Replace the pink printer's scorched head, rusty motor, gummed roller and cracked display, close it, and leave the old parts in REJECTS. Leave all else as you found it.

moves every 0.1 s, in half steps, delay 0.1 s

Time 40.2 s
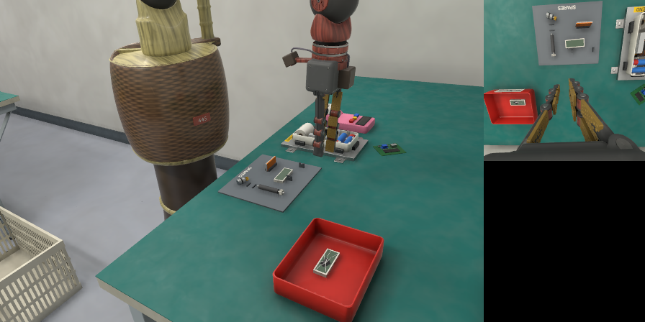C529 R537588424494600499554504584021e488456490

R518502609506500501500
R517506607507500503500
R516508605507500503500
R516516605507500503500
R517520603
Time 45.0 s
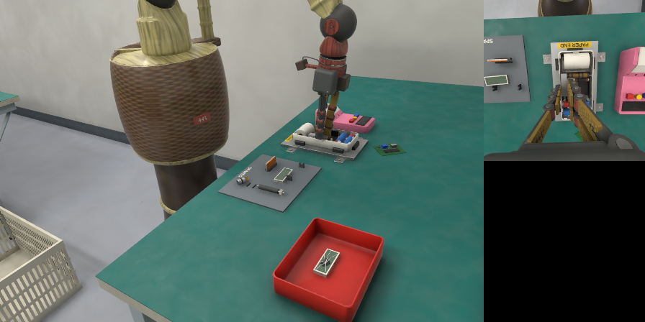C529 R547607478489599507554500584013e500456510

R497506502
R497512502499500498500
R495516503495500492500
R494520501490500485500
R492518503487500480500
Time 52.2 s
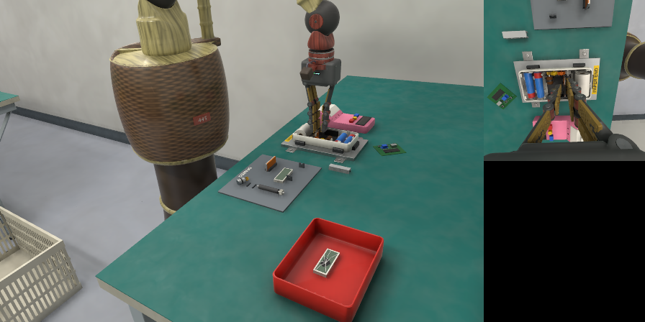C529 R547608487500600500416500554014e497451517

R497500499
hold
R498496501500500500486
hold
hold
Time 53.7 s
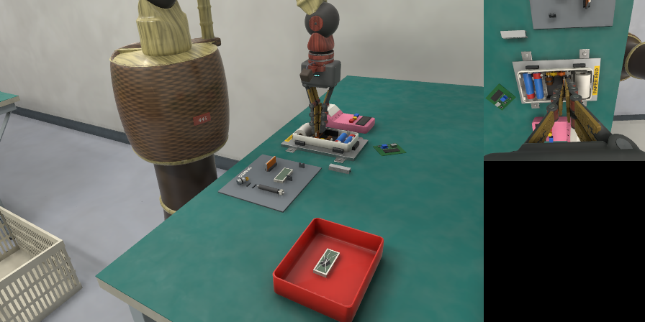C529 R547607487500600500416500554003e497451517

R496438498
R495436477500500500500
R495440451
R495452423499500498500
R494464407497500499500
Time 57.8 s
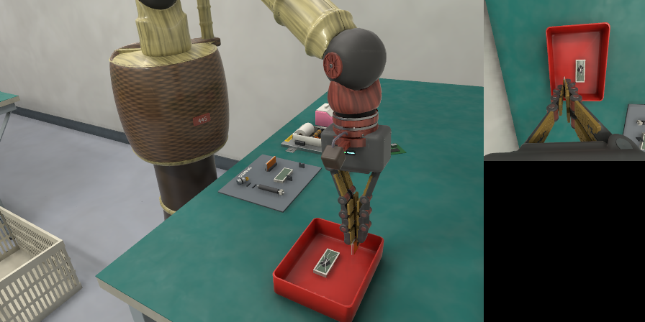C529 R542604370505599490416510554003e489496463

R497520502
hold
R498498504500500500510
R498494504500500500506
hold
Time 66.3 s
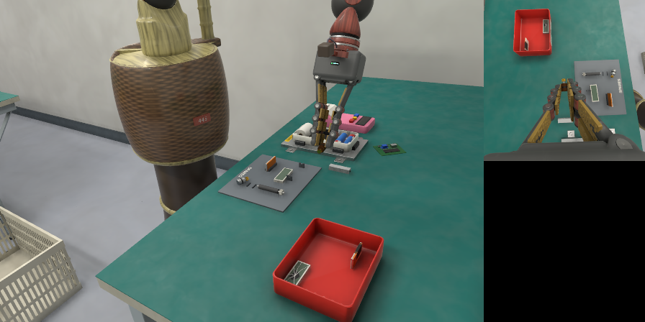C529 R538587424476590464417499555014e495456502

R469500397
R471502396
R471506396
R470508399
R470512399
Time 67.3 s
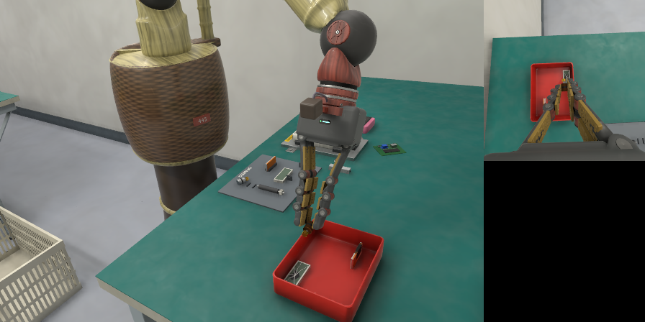C529 R523594367476590465417499555014e489481470

R495532484
R498516501
hold
hold
hold
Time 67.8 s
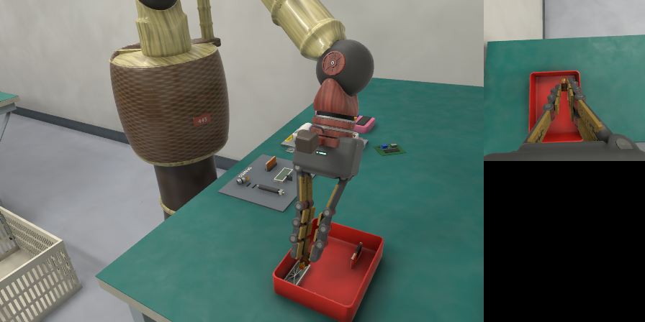C529 R521602361476590464416500555014e489490466

hold
hold
R499496503
R500496504
hold
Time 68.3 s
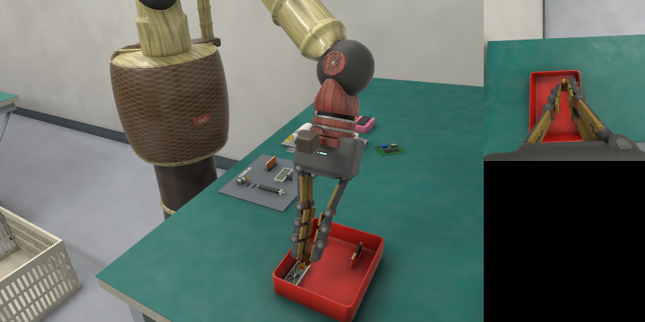C529 R521602361476590464416500555014e489490466

hold
hold
R498510501
R498526501
R498540501
R500540500
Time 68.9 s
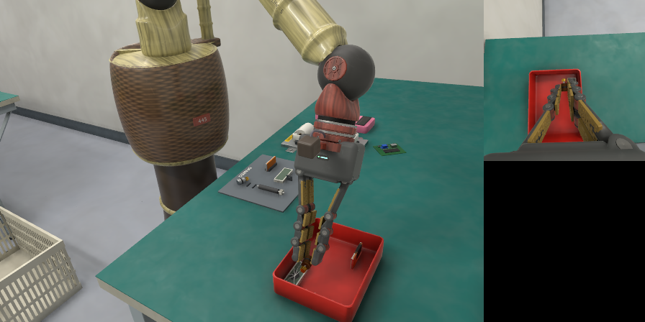C529 R521605361476590464416499555014e489493466

R499532503
R498518504
R498510504
R498512504500500500510
R498512504500500500505e497532499
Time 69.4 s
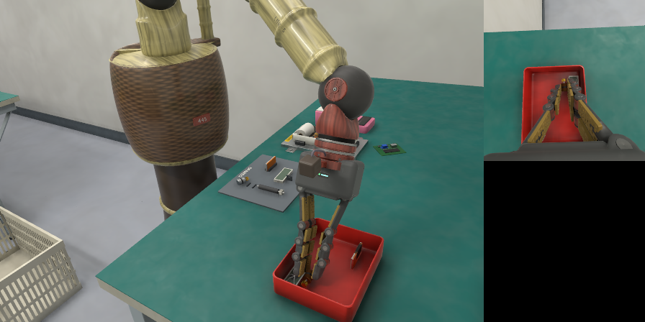C529 R522611361476590463416500555014e490498465

hold
hold
hold
hold
hold
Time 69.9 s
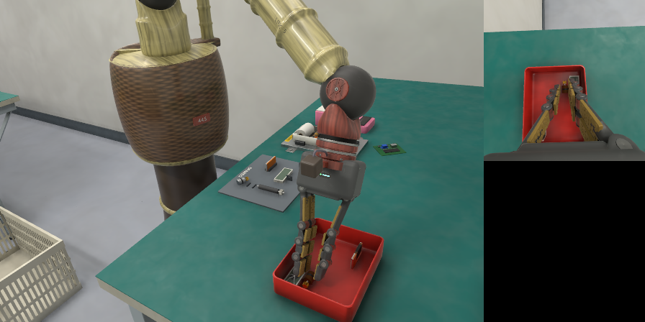C529 R522611360476590463416500555019e490499465

hold
hold
R493500504
R493484504
R493456504
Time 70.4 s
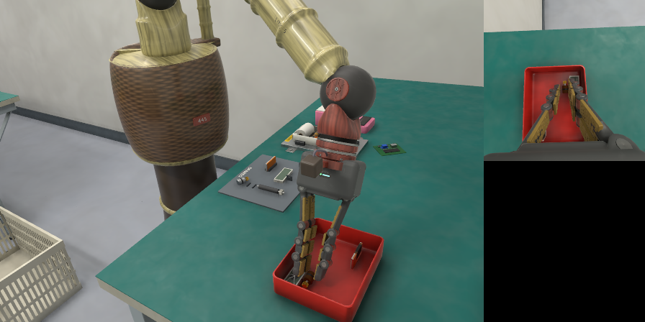C529 R522611361475590464416499555019e490499465

R494430506499502498503
R492422517497514492500
R487434532496530486500
R483452541495548480500
R480468548493560474500
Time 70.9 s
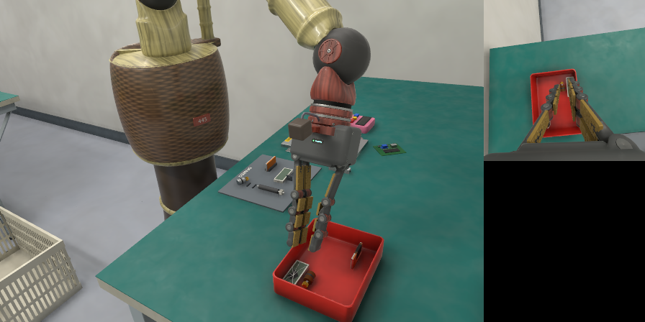C529 R520597364477590464423506564021e487484469

R477480550493564474500
R478484551493564474500
R479486553496566474500
R477488554497566476500
R476490553495566477500
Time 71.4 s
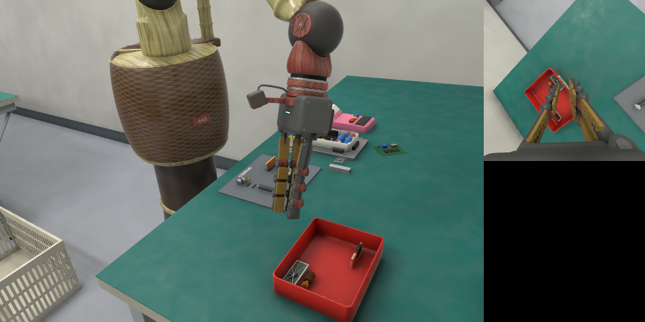C529 R515591377481594471475524594022e482470475

R476492553496566479500
R476492553496566479500
R477494554499566479500
R477494554499568479500
R476496553498568482500
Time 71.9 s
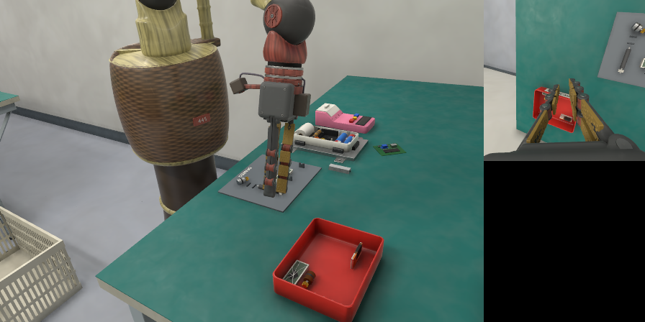C529 R508590393486597478546526585022e475460483

R476496553499568484500
R477498554501568483500
R479498553501568483500
R476500553500568486500
R476502553502568487500
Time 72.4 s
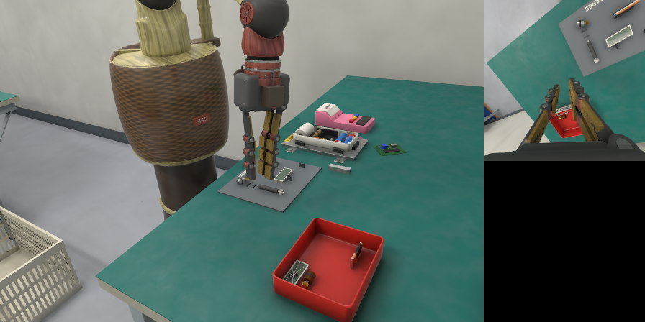C529 R503590406490598484588516544022e471455488

R477504554503568486500
R477504554504568488500
R478504551503570489500
R478508551504570491500
R478510551506568491500
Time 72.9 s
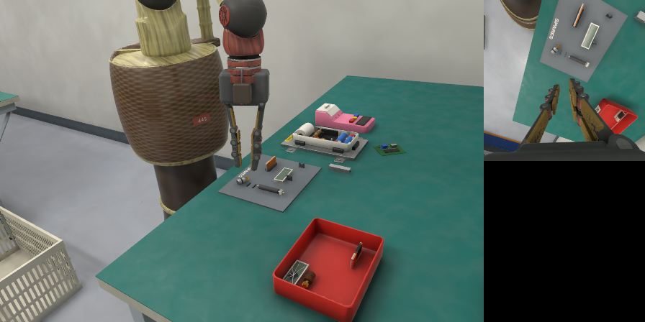C529 R497592420495599491598504481022e466450494

R478514551506568491500
R478518549505568492500
R478532549506564494500
R481542542507554496500
R488542526503532498500
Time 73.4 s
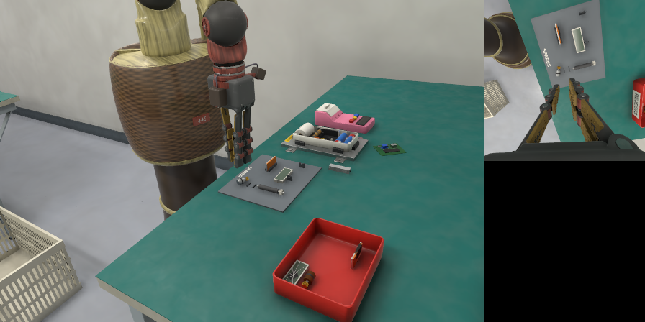C529 R491598433499600498567499426022e462449496

R495534508500512500500
R499518503500502500500
hold
R498496501
hold
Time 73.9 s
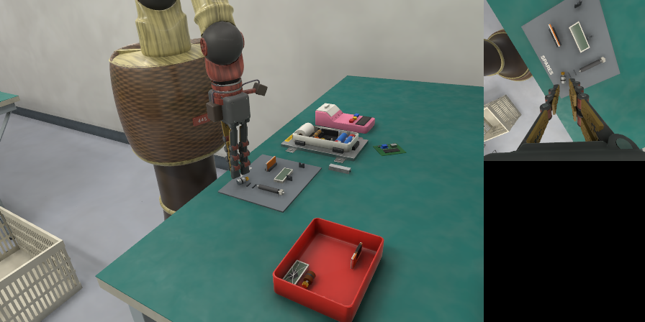C529 R490606436500600500555500417022e463453494

hold
hold
R497508502
R495518503
R495526503
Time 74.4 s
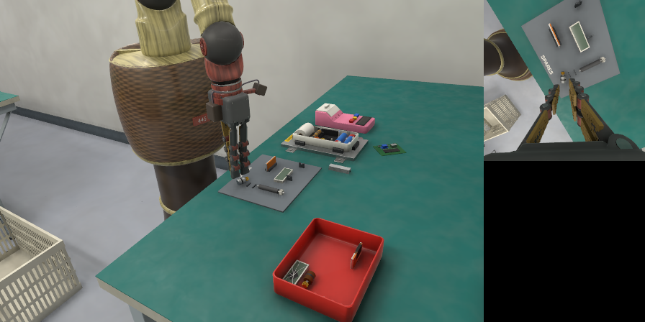C529 R489606436500600500556500417022e463453493

R497526502
R497524502
R497516502
R498506501
hold
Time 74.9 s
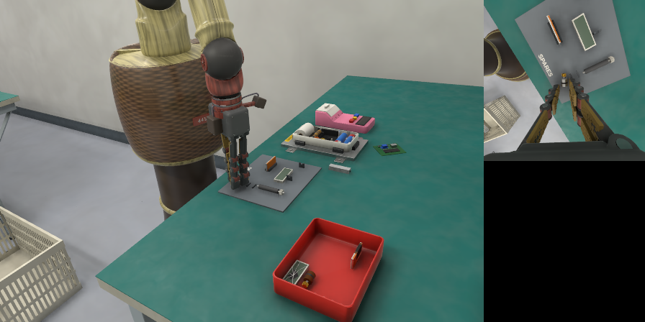C529 R489614437500600500556500417022e464458490

hold
R498496501500500500489
hold
hold
hold
hold
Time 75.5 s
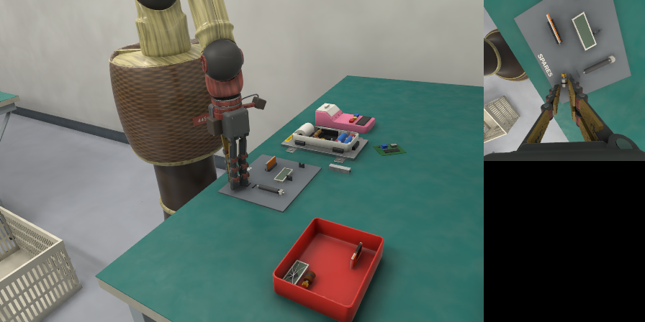C529 R489614437500600500556500417016e464458490

hold
R499496503500500500496
hold
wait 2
R498486501
R498470501
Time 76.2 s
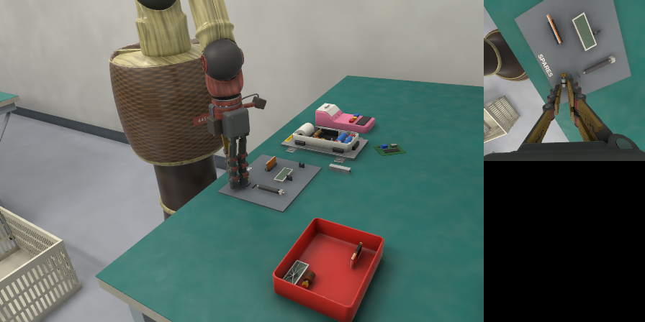C529 R489614437500600500556500417014e464458490

R500448500
R501432502500496500500
R511428510500482500500
R521434518502466499500
R534450524502448499500
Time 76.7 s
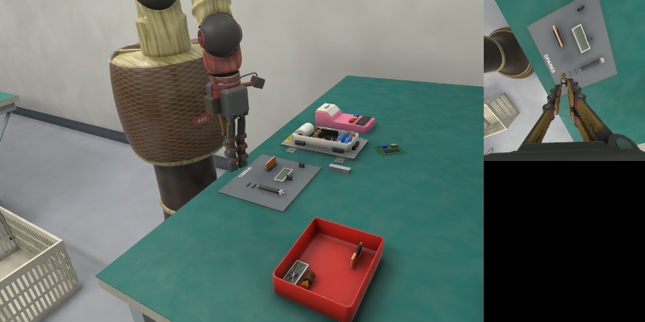C529 R490599438500600499563499423014e462447499

R539468528501436502500
R542478530501430502500
R542482530502430499500
R542484530501430497500
R542486533501430497500
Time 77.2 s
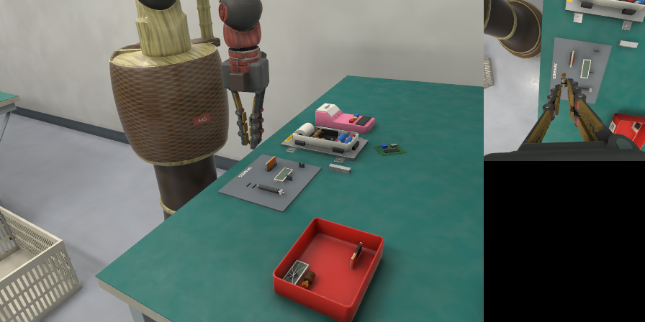C529 R501592445499600500595501467014e465443504

R543488532502432499500
R543490532502432499500
R542494530502430499500
R542494530502430499500
R543494532502430499500
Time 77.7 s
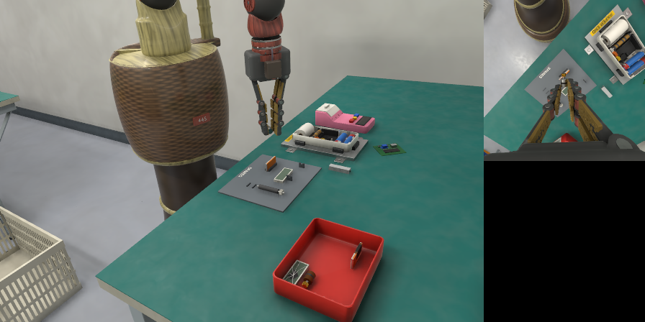C529 R513589453499600500594501533014e471442508

R543494532501430497500
R542496533501432497500
R541498531501432497500
R542498530502430499500
R542500530500430500500
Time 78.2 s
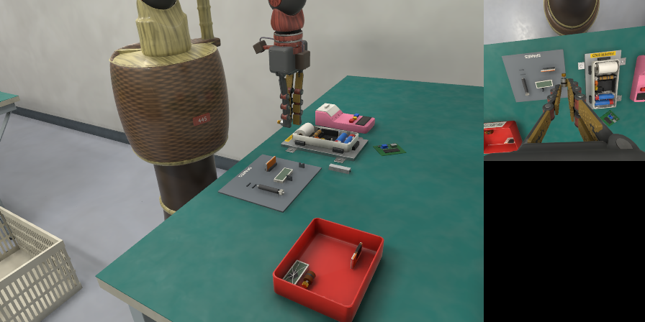C529 R526589462500600500554500584014e476442512

R543502532500430500500
R543502532501430497500
R542504530501430497500
R541506531502432499500
R541508531502432499500
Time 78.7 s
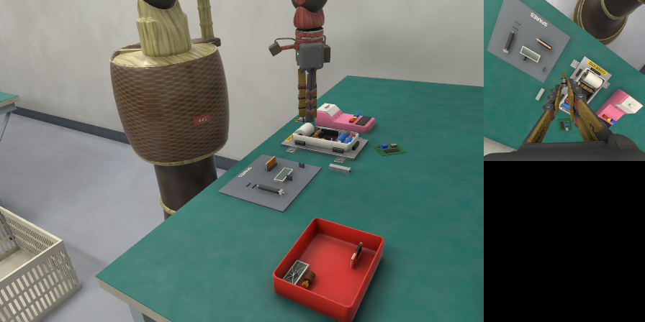C529 R538590471499600500490500600014e483444516

R541510528501430497500
R540514530501430497500
R540518530502432499500
R535532526502440499500
R530546521501450497500
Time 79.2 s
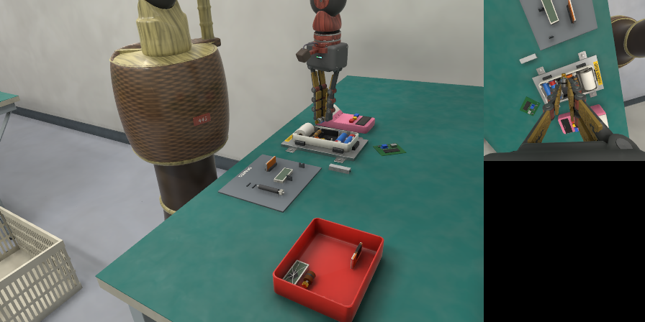C529 R550595479499600500431499573014e491448518

R516546514499472498500
R501534506499492498500
R496516500
R494502499
R497496499500500500500
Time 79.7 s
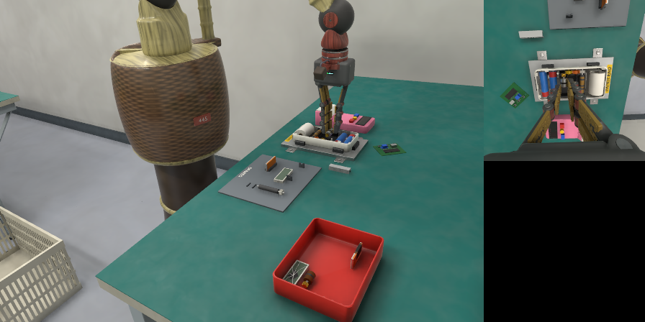C529 R555606482500600500416500555014e497455517

hold
hold
R497498499
R497500499
R497504499
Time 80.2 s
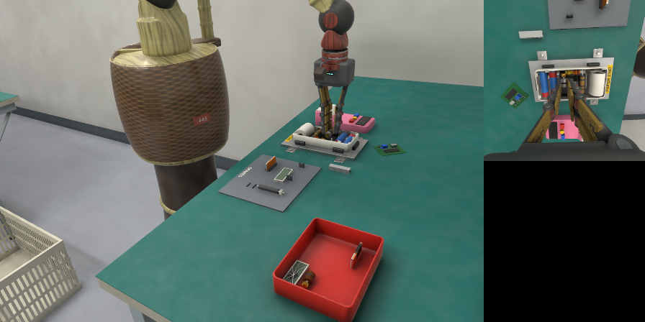C529 R555606482500600500416500555014e498455517

R496508500
R496510500
R497508502
hold
R498498501
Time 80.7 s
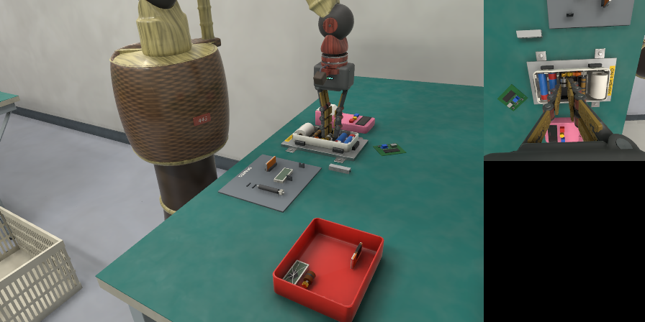C529 R555609482500600500416500555014e499457516

R497496499
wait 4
R496496500
hold
hold
hold
R497502499
R497506499
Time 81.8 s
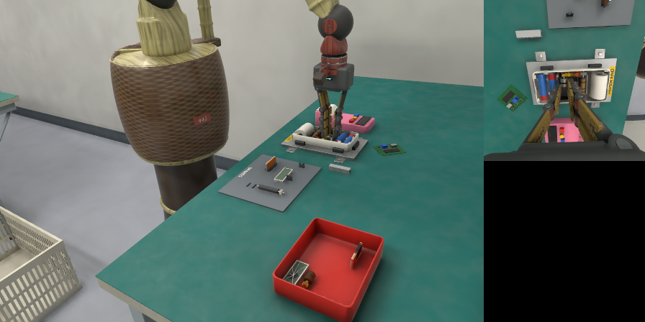C529 R554609482500600500416500555014e499457516

R498504501
R498500501500500500510
R497500502500500500504
R496498500
R496490500
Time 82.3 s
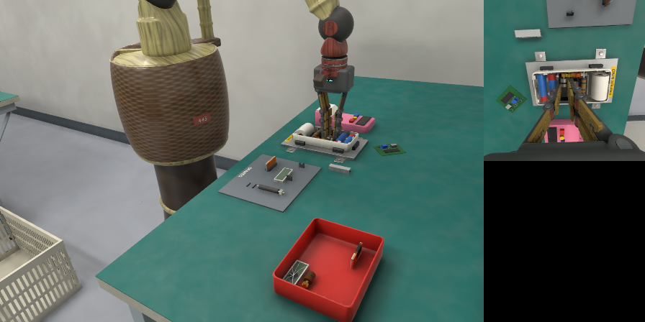C529 R554610482499600500416500555015e499458516

R497480499
R500466500
R497458502500500500492
R490462506
R480470513
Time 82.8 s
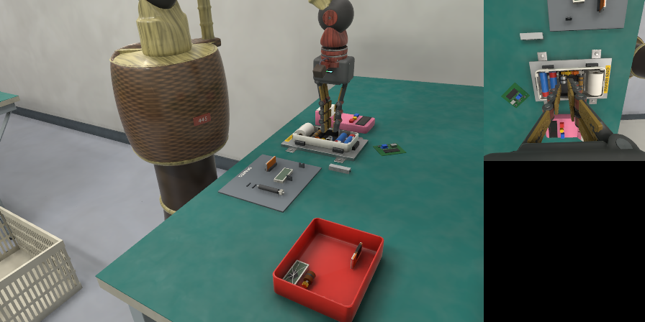C529 R554603482500600500416500555013e497454517

R465484524
R457492529
R464504525
R478510514
R490508506
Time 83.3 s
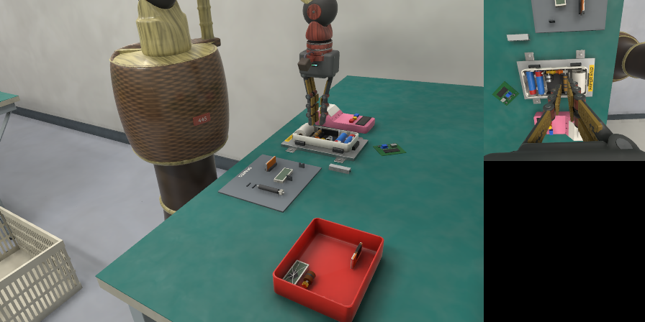C529 R546601488500600500416500555013e492449521

hold
hold
hold
R497512499
R500528500
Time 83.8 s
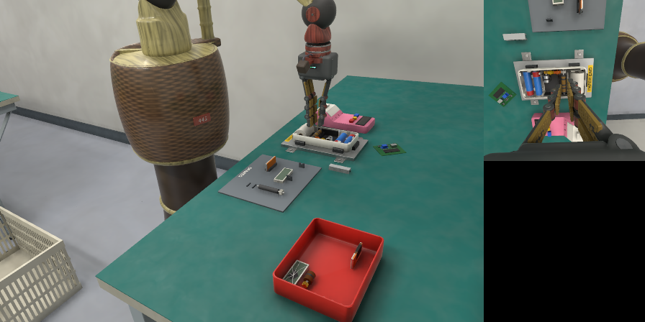C529 R545603488499600500416500555013e492449521

R498530501
R498522501
R497518499
R496516500
hold
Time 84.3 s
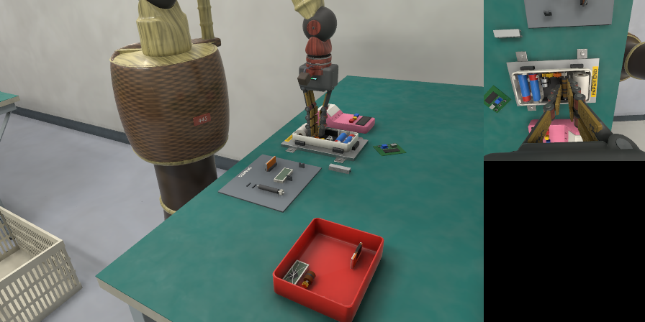C529 R546610488499600500416499555013e495454519

R497508502499500498495
hold
hold
hold
hold
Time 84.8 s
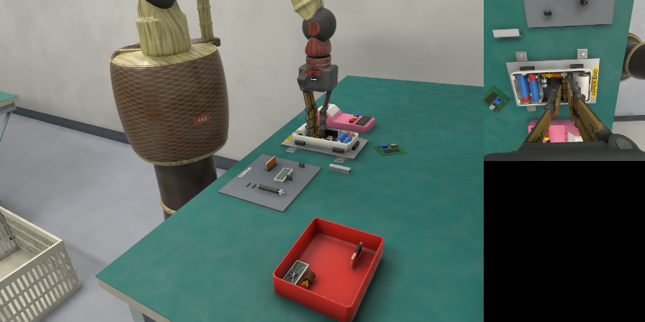C529 R546610488500600500416500555012e496454518

hold
R497506499500500500492
R497506499500500500504
hold
hold
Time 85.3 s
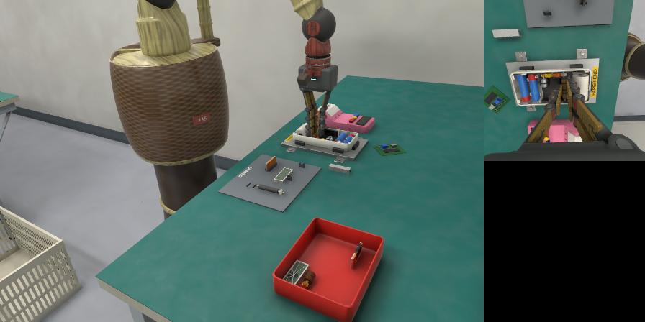C529 R546610488499600500416500555010e496455518

hold
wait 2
R498494501
R498478501
R498454501
R495436496
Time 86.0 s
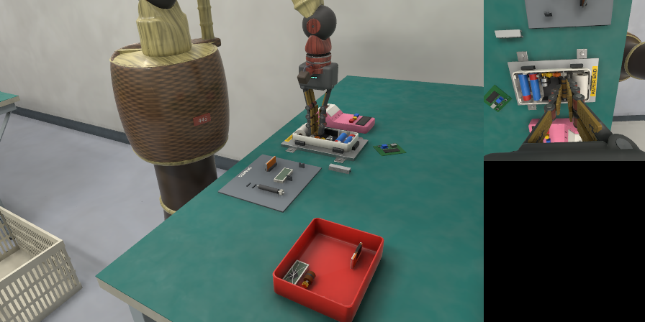C529 R546606488500600499416500555010e493451520

R491432475500504500500
R491440447499508498500
R490454419495512496500
R486466402493516497500
R485474396491518496500
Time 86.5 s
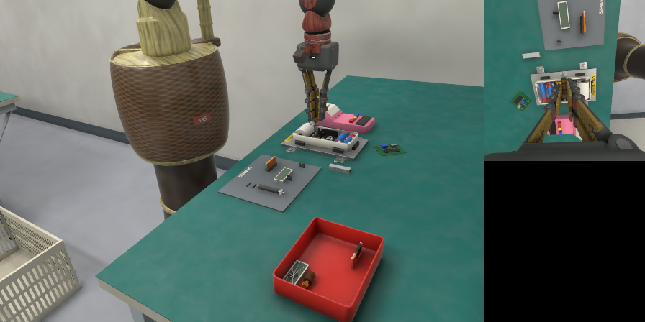C529 R544593475502600497420503560010e487445518

R484478395490518495500
R484484395490518495500
R484486395490520495500
R484488395491520494500
R484490395491518494500
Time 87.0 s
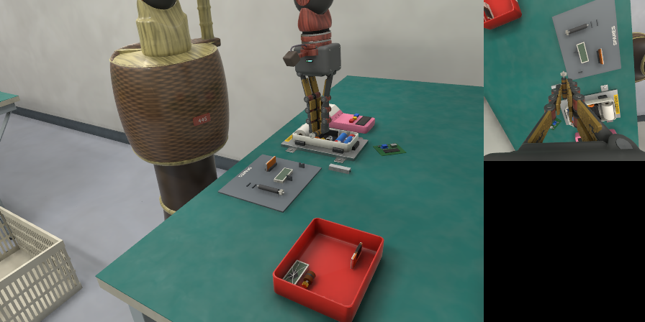C529 R540589445505599489433511573010e483446507

R485492392490518492500
R485496392490518492500
R484498395490518492500
R486498394490520492500
R486498394490520492500
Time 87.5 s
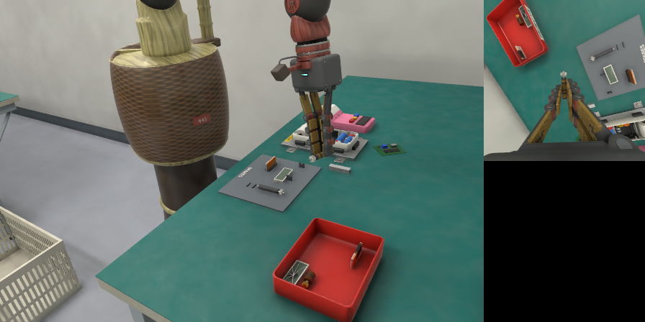C529 R537588416510598482447521582010e481452495

R486500394492518491500
R484504395492518491500
R483506393492518491500
R486508394492518491500
R486510394491518489500
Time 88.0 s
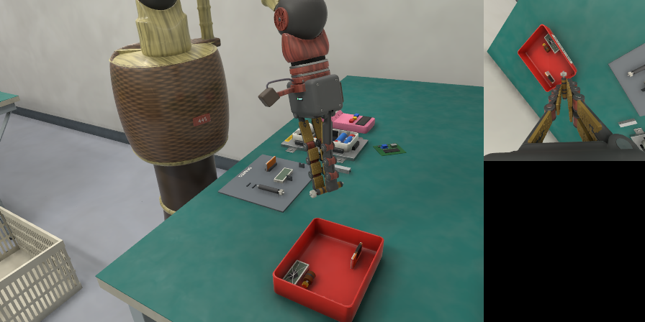C529 R533589386513596474464529589010e479463481

R487514395491518489500
R486518398491518489500
R487528407492516491500
R489536422494510494500
R494536452495506496500
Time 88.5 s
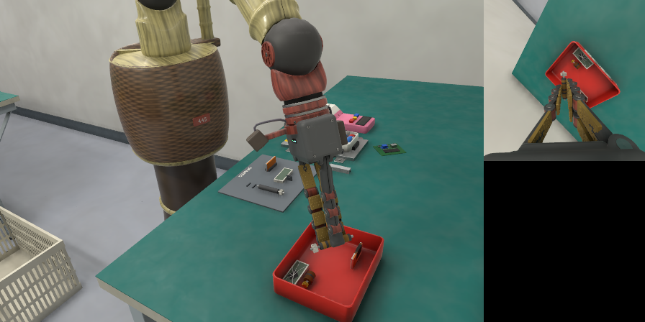C529 R529596358516593467481536591010e477480467

R498530482
R500514500
R501502506
hold
hold
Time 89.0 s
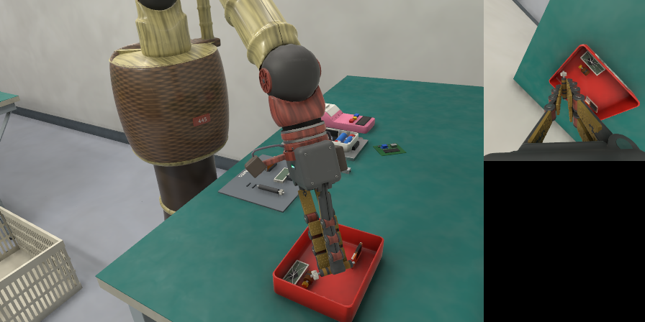C529 R529601353517592465483538591010e477488463

hold
hold
R500496504
hold
R500496504
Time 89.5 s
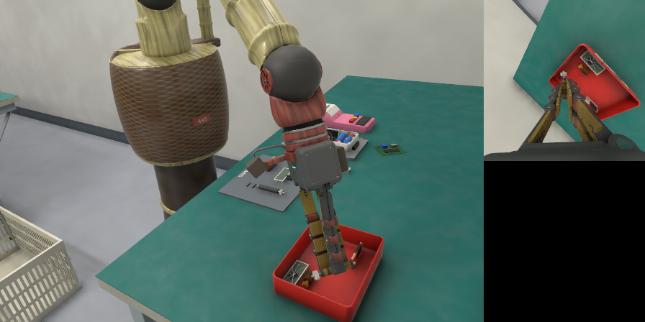C529 R529602353517592465483538591010e477488463

hold
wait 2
R494508506
R492522510
R494538509
R498540504
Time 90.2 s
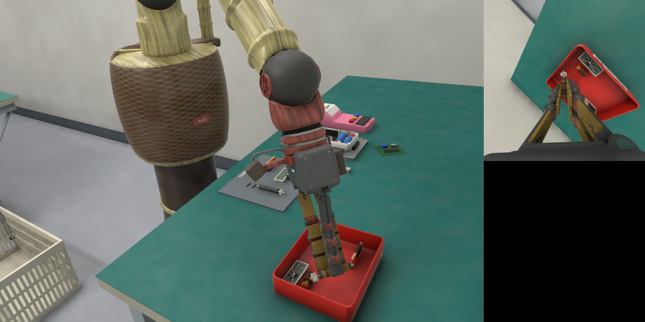C529 R528604354517592465483538591010e477490463

R498534501
R498520501
R499506503
R498498504500500500510
R499494503500500500504
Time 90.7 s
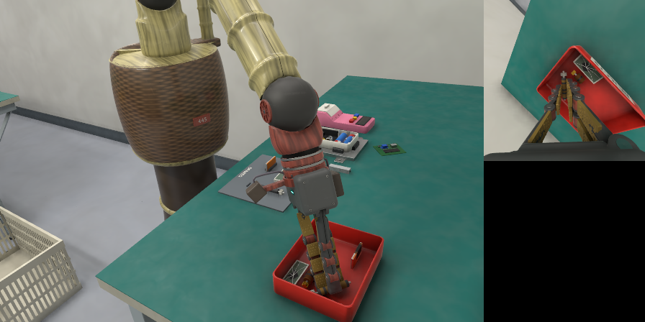C529 R528613354517592465483538591010e478495461

hold
hold
hold
hold
hold
